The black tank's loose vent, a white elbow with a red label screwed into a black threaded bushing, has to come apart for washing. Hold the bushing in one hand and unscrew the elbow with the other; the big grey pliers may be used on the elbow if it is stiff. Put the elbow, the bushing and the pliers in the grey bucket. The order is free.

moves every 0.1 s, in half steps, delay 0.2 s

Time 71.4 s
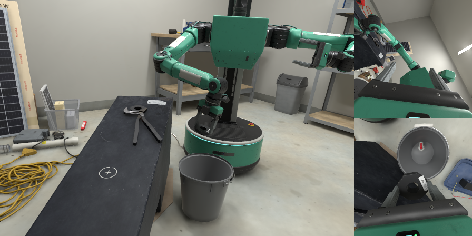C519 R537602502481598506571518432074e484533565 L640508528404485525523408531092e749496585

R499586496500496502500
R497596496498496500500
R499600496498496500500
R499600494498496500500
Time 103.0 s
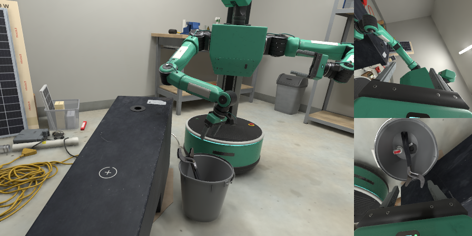C519 R544614508471594516430491429079e492548562 L640521528404485525523408531092e749508585

done
